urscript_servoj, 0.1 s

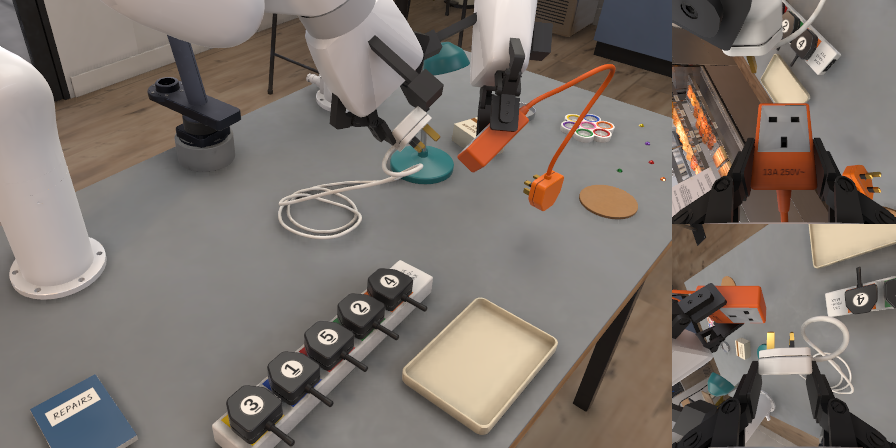R joints 87 -33 -53 143 -15 32 61, 418 -52 252, 18 48 -86, -25 -82 -52, 47. L joints 42 -7 -11 138 58 20 -162, 497 53 225, 35 -57 -75, -48 58 -66, 54. Camera 763 -607 593, -48 62 -62, 79 62 1
servoj([1.5259, -0.5697, -0.9257, 2.4953, -0.2608, 0.5593, 1.0719]) # right
rq_move(122) # right
servoj([0.7368, -0.1184, -0.1979, 2.4016, 1.0076, 0.3521, -2.8247]) # left
rq_move(99) # left

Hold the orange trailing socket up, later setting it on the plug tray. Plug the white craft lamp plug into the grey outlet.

rq_move(147) # right
servoj([0.7364, -0.1196, -0.1971, 2.4021, 1.0033, 0.3510, -2.8216]) # left
rq_move(126) # left
